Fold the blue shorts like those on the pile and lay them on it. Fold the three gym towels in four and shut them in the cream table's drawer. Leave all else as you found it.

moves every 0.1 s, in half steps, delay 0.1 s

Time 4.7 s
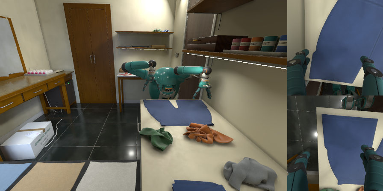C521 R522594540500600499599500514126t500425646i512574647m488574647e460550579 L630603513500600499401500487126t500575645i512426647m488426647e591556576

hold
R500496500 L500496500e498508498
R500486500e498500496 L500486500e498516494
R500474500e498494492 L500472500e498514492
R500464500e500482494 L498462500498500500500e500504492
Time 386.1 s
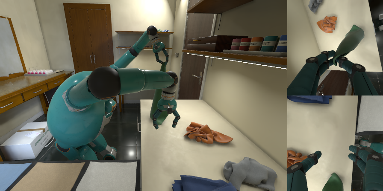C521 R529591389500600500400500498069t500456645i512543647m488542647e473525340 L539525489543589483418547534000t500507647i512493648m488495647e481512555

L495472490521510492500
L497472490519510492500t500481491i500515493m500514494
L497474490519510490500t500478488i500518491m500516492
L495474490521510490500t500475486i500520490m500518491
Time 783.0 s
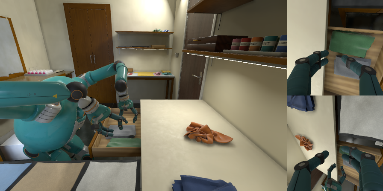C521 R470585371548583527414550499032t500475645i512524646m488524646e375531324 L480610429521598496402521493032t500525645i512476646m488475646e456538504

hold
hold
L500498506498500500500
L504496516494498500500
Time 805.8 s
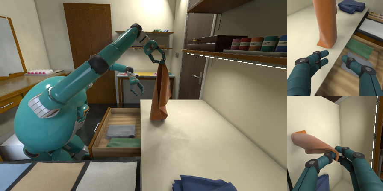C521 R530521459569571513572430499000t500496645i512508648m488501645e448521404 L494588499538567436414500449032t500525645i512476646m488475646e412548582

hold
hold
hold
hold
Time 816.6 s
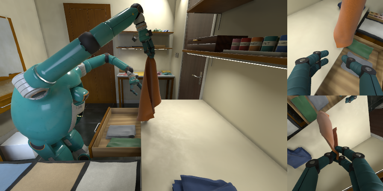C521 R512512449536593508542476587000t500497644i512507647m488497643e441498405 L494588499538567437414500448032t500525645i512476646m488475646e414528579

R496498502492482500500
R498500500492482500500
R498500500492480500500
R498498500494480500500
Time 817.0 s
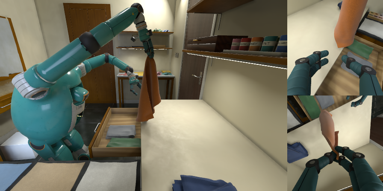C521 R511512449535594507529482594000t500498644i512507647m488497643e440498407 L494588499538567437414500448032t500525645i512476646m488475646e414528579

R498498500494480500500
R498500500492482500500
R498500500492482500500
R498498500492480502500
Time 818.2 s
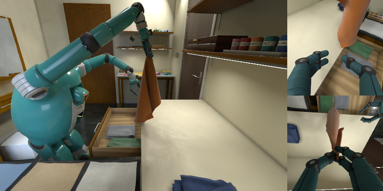C521 R510512449532595506486498599000t500498644i512507647m488497643e439498411 L494588499538567437414500448032t500525645i512476646m488475646e414528579

R502500498492482500500
R502500500494482500500t500525483
R500500502494480498500
R502500500494480498500
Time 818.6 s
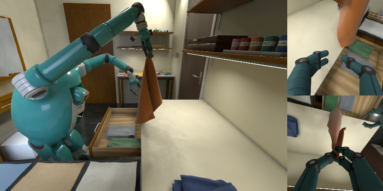C521 R510512449532595506472503596000t500498644i512507647m488497643e439498412 L494588499538567436414500448032t500525645i512476646m488475646e414528579

R502500498494480500500
R500500500494480500500
R500500502494482498500
R502502500494482498500
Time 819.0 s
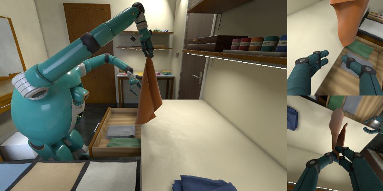C521 R511512449532595506458508590000t500498644i512507647m488497643e439498413 L494588499538567436414500448032t500525645i512476646m488475646e414528579

R502502500494480500500
R500500500494480500500
R500498500492480498500
R502500498492482498500
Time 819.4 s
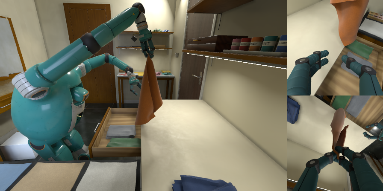C521 R511512449532595507445513583000t500498644i512507647m488497643e439498413 L494588499538567436414500448032t500525645i512476646m488475646e414528579

R502500500494482498500
R502502500494480498500
R504502500494480498500
R504502500494482500500
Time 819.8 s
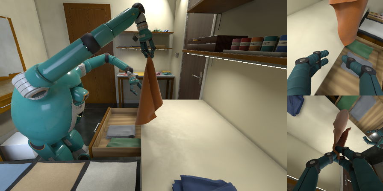C521 R512512449532594506434518573000t500498644i512507647m488497643e439498412 L494588499538567437414500448032t500525645i512476646m488475646e414528579

R504502502494482500500
R504502500492482498500
R506502500492482498500
R506502498494482498500
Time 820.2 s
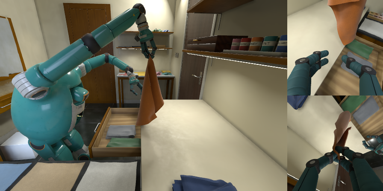C521 R513513449532594506425522562000t500498644i512507647m488497643e438498415 L494588499538567437414500448032t500525645i512476646m488475646e414528579

R504502502494482498500
R504502500494482498500
R504502500494480498500
R504502498494480498500
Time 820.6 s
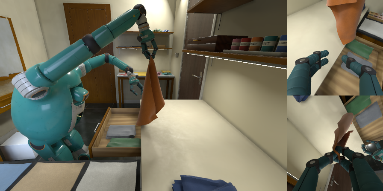C521 R514513449533594506417526550000t500498644i512507647m488497643e438499418 L494588499538567437414500448032t500525645i512476646m488475646e414528579

R504502500494484498500
R502502500496490500500
R500500502498496500500
hold
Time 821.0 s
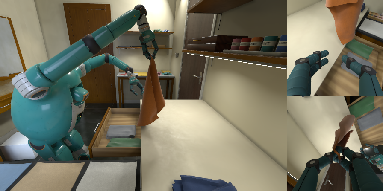C521 R514514449533594506413528541000t500498644i512507647m488497643e438499418 L494588499538567437414500448032t500525645i512476646m488475646e414528579

hold
hold
R500500500
R500500500500496500500
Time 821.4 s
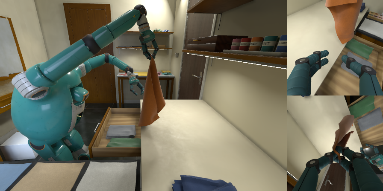C521 R514514449533594506413528541000t500498644i512507647m488497643e438499419 L494588499538567437414500448032t500525645i512476646m488475646e414528579

R502502500496490498500e498502504
R504502500496486498500e496502514
hold
hold
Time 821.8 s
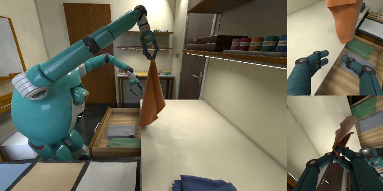C521 R515514449534594507411529534000t500499644i512507647m488497643e437499420 L494588499538567437414500448032t500525645i512476646m488475646e414528579

R498500498498500500500
R500500498
hold
hold
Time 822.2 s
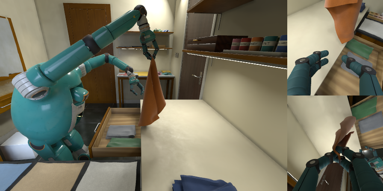C521 R515514449534594506411530534000t500499644i512507647m488497643e437499421 L494588499538567437414500448032t500525645i512476646m488475646e414528579

hold
hold
hold
hold
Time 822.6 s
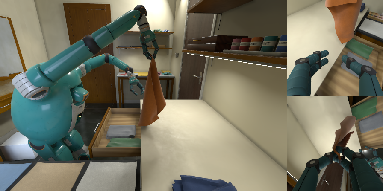C521 R515514449534594506411530534000t500499644i512507647m488497643e437499420 L494588499538567437414500448032t500525645i512476646m488475646e414528579

hold
hold
hold
hold
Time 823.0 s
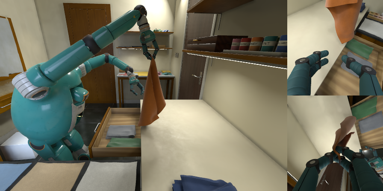C521 R515514449534594506411530534000t500499644i512507647m488497643e437499420 L494588499538567437414500448032t500525645i512476646m488475646e414528579

hold
hold
hold
hold
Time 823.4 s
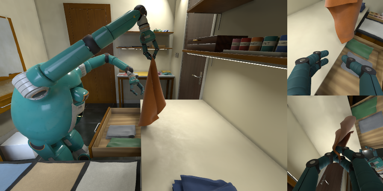C521 R515514449534594506411530534000t500499644i512507647m488497643e437499420 L494588499538567436414500448032t500525645i512476646m488475646e414528579

hold
hold
hold
hold
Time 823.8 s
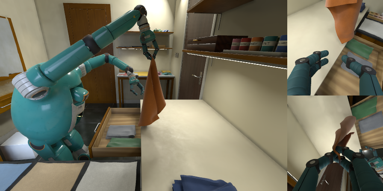C521 R515514449534594506411530534000t500499644i512507647m488497643e437499420 L494588499538567437414500448032t500525645i512476646m488475646e414528579

hold
hold
hold
hold
R500500500
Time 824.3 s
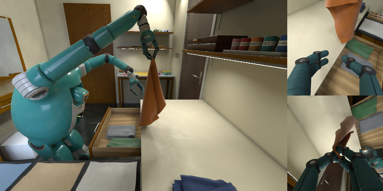C521 R515514449534594506411530534000t500499644i512507647m488497643e437499420 L494588499538567437414500448032t500525645i512476646m488475646e414528579

R500500500502502500500e504500488 L500498500498500500500
R502502500504506500500e506500484
R502502500504508500500e504502486 L500498500498498498500
R502502502504510500500 L498498498496498496500
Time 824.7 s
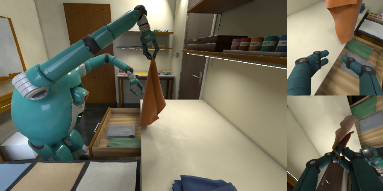C521 R515514449534594507411529536000t500499644i512507647m488497643e438499419 L494588499538566436414500448032t500525645i512476646m488475646e413528579

R504506500506512500500e511502478 L496500500496498498500
R504502502506516498500 L498496500494496496500
R504504500508518498500 L498496496494496496500
R504508502510520500500 L496498498494496496500
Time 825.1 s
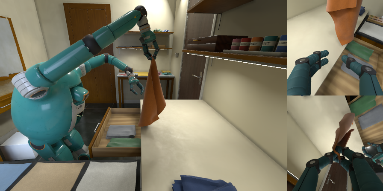C521 R516514449535593507415528545000t500499644i512507647m488497643e439499415 L494587499542563435416501447032t500525645i512476646m488475646e412528580

R506504500510522500500 L498494500494496496500
R506502502510522498500 L498494500492496494500
R506504502512524498500e507498478 L496494498492494494500
R506506502512526500500 L496494496492494494500
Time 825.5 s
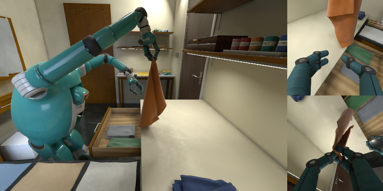C521 R517516450537593508424525560000t500499644i512507647m488497643e441501411 L494586499546558433417501444032t500525645i512476646m488475646e410529581

R506506502512526500500 L496492496492494494500
R504504504512526498500 L498492500492494494500
R506506502512528498500 L496494498492496494500
R508506502514526498500 L498494496490496494500
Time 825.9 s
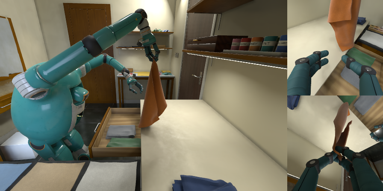C521 R518517450539592509436520574000t500499644i512507647m488497643e442501408 L493584498551553432420501440032t500525645i512476646m488475646e408529582

R508506502512526498500 L498494498490494494500
R506506500512526500500 L496494498492494494500
R504506502512524500500 L496494498492494494500
R506504502510524498500 L498496498492494494500
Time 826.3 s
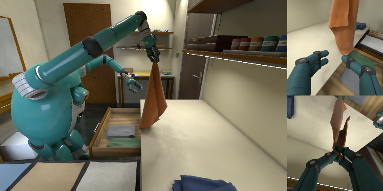C521 R520518451542590510452513587000t500499644i512507647m488497643e443502406 L493583498556546431422500437032t500525645i512476646m488475646e406530583

R506504502510522498500 L498496496494496494500
R504504502510520498500 L498494498494496496500
R504504502508520500500 L498496498494496496500
R504504502508516500500 L498496498494496496500
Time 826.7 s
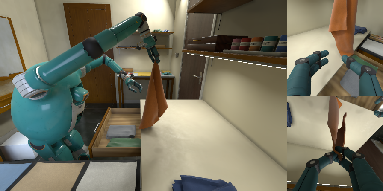C521 R521519451544589510468505595000t500499644i512507647m488497643e444503404 L492582497560540431424501435032t500525645i512476646m488475646e405531584

R504504502506514498500 L498496498496498496500
R504502500506512500500 L498498498496498498500
R502502500504508500500
R500500502502506500500 L500498500498498498500
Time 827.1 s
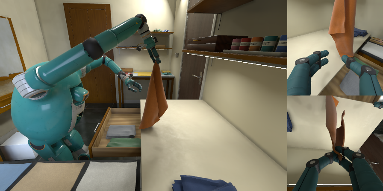C521 R522520451546588509480500598000t500499644i512507647m488497643e444503404 L492581497563536431426500433032t500525645i512476646m488475646e404532585

R500500500502504500500
hold
hold
hold
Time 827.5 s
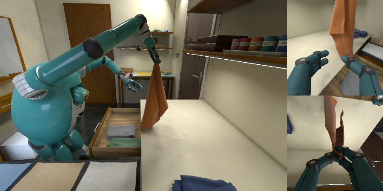C521 R522520452546588509484498599000t500499644i512507647m488497643e444504404 L492581497564534431427500432032t500525645i512476646m488475646e404532585

R500500500
hold
hold
hold
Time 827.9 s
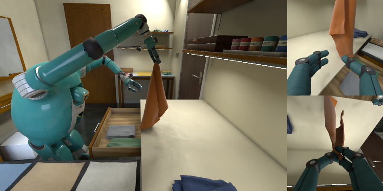C521 R522520452546588509484498599000t500499644i512507647m488497643e444504404 L492581497564534431427500432032t500525645i512476646m488475646e404532585

hold
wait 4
L498500494500502500500
L492502484500506502500
L485504468500512506500
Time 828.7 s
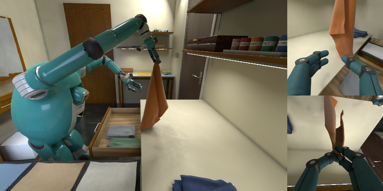C521 R522520452546588509484498599000t500499644i512507647m488497643e444504404 L492581497564534431427500432032t500525645i512476646m488475646e404532584

L477506451502518510500
L469510439506524514500e528512489
L462514435508526518500e532516487
L460522435514524518500e538520483
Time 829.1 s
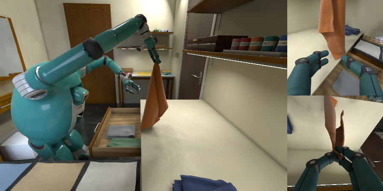C521 R522520452546588509484498599000t500499644i512507647m488497643e444504404 L486582486552539424418496442032t500525645i512476646m488475646e408534583

L461524437518522518500e542522481
L469522445524516517500e547522473
L479524453528508515500e549524471
L495518464528498509500e547526467
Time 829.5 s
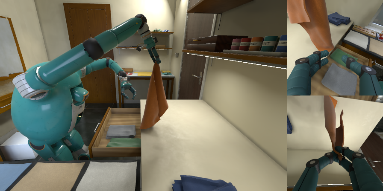C521 R522520452546588509484498599000t500499644i512507647m488497643e444504404 L478587474535553423412491454032t500525645i512476646m488475646e417539578

L511512472528488505500e547528465
L529496479524476497500e545526463
L542484483518468490500e543530463
L552466489510460486500e539528461
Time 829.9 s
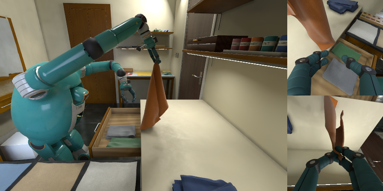C521 R522520452546588509484498599000t500499644i512507647m488497643e444504404 L479590467537571439416498446032t500525645i512476646m488475646e427545571

L556454493502454482500e537526461
L554446495494454480500e533526463
L548442499488454480500e527524465
L540440503484458482500e521520468
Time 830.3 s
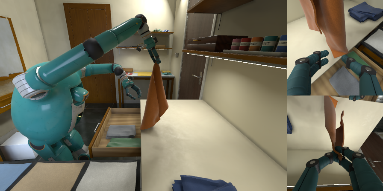C521 R522521452546588509484498599000t500499644i512507647m488497643e445504404 L492581465561566456437507423032t500525645i512476646m488475646e435551563

L532444503482464484500e519518472
L524458505484470488500e517516476
L516466504488478490500e510510482
L508476504492486492500
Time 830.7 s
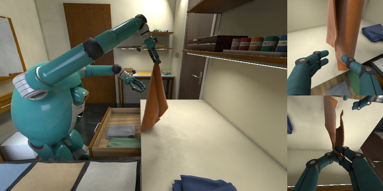C521 R522521452546588509484498599000t500499644i512507647m488497643e444504404 L499570466577555467459503409032t500525645i512476646m488475646e439554557

L504492502
hold
hold
hold
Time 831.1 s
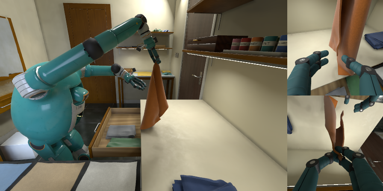C521 R522521452546588509484498599000t500499644i512507647m488497643e444504404 L501566467582550472467500405032t500525645i512476646m488475646e440555555

hold
hold
L498500500
hold
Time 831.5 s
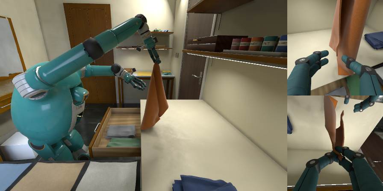C521 R522520452546588509484498599000t500499644i512507647m488497643e444504404 L501566467582550472467500406032t500525645i512476646m488475646e440555555

hold
hold
hold
hold
L514512490
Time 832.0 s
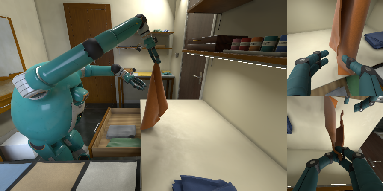C521 R522520452546588509484498599000t500499644i512507647m488497643e444504404 L500566467582550472467500406032t500525645i512476646m488475646e440555555

L528522481
L535528479
L536526483
L534522489
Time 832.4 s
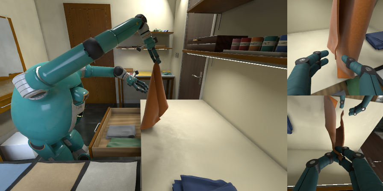C521 R522520451546588509484498599000t500499644i512507647m488497643e444504404 L506571463582550472467500406032t500525645i512476646m488475646e442558552

L532518493e506506488
L530516495e504502490
L526512497e504504492
L514506498
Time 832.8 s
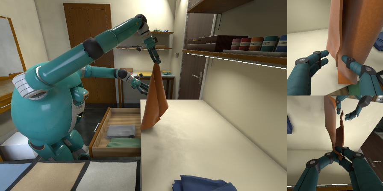C521 R522520452546588509484498599000t500499644i512507647m488497643e444504404 L513574461582550472467500406032t500525645i512476646m488475646e443560549

hold
hold
hold
hold
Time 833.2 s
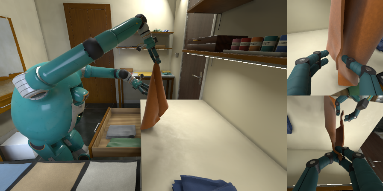C521 R522520452546588509484498599000t500499644i512507647m488497643e444504404 L515575461582550472467500406032t500525645i512476646m488475646e443560548

hold
hold
hold
hold
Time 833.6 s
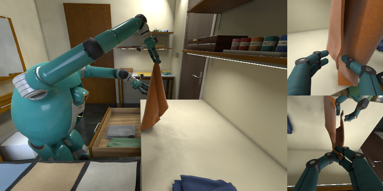C521 R522520452546588509484498599000t500499644i512507647m488497643e444504404 L515575461582550472467500406032t500525645i512476646m488475646e443560548

hold
hold
hold
hold
L502500500t500495500i500505500m500504500
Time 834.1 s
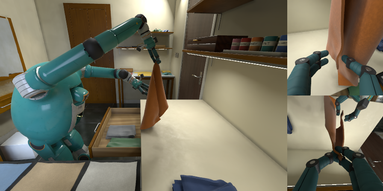C521 R522520452546588509484498599000t500499644i512507647m488497643e444504404 L515575461582550472467500406032t500525645i512476646m488475646e443560548

L502498500
Lt500495500i500505500m500504500
L500498500t500495500i500505500m500504500
L500498500t500495500i500505500m500504500
